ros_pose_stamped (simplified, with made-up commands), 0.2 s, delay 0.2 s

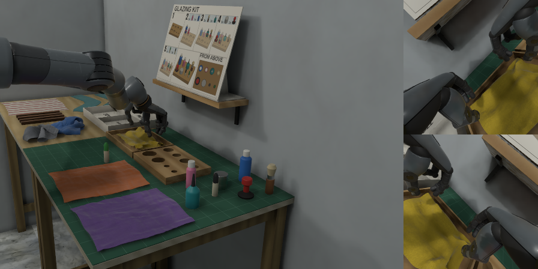R 700 128 69, 5 1 -100, 98 21 5, 28, tips 17 24 124, 26 69 124, 6 69 124, -13 40 67. L 702 292 68, 5 0 -100, -98 21 -5, 27, tips 16 -25 124, 25 -69 125, 6 -69 124, -13 -40 67. Base. Camera 49 -1109 531, 55 77 -32, 82 -57 5
right_pose: {position: {x: 0.6998, y: 0.1276, z: 0.0688}, orientation: {x: 0.628, y: 0.778, z: 0.017, w: 0.016}}
right_gripper: {position: 0.0281}
right_thumb: {thumb_x: 0.0169, thumb_y: 0.0245, thumb_z: 0.1237}
right_index: {index_x: 0.0255, index_y: 0.0690, index_z: 0.1244}
right_middle: {middle_x: 0.0056, middle_y: 0.0692, middle_z: 0.1244}
right_ring: {ring_x: -0.0131, ring_y: 0.0403, ring_z: 0.0665}
left_pose: {position: {x: 0.7021, y: 0.2922, z: 0.0681}, orientation: {x: -0.628, y: 0.778, z: -0.014, w: 0.020}}
left_gripper: {position: 0.0273}
left_thumb: {thumb_x: 0.0165, thumb_y: -0.0252, thumb_z: 0.1238}
left_index: {index_x: 0.0255, index_y: -0.0688, index_z: 0.1252}
left_middle: {middle_x: 0.0056, middle_y: -0.0692, middle_z: 0.1244}
left_ring: {ring_x: -0.0131, ring_y: -0.0400, ring_z: 0.0665}
base: {forward: 0.0000, left: 0.0000, turn_left: 0.000}

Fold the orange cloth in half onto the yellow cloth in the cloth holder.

right_pose: {position: {x: 0.6838, y: 0.1178, z: 0.0940}, orientation: {x: 0.628, y: 0.778, z: 0.025, w: 0.022}}
right_gripper: {position: 0.0286}
right_thumb: {thumb_x: 0.0166, thumb_y: 0.0238, thumb_z: 0.1240}
right_index: {index_x: 0.0260, index_y: 0.0695, index_z: 0.1250}
right_middle: {middle_x: 0.0056, middle_y: 0.0695, middle_z: 0.1250}
right_ring: {ring_x: -0.0133, ring_y: 0.0402, ring_z: 0.0662}
left_pose: {position: {x: 0.6880, y: 0.2929, z: 0.0928}, orientation: {x: -0.628, y: 0.777, z: -0.024, w: 0.025}}
left_gripper: {position: 0.0274}
left_thumb: {thumb_x: 0.0165, thumb_y: -0.0248, thumb_z: 0.1239}
left_index: {index_x: 0.0254, index_y: -0.0687, index_z: 0.1252}
left_middle: {middle_x: 0.0056, middle_y: -0.0694, middle_z: 0.1245}
left_ring: {ring_x: -0.0131, ring_y: -0.0400, ring_z: 0.0663}
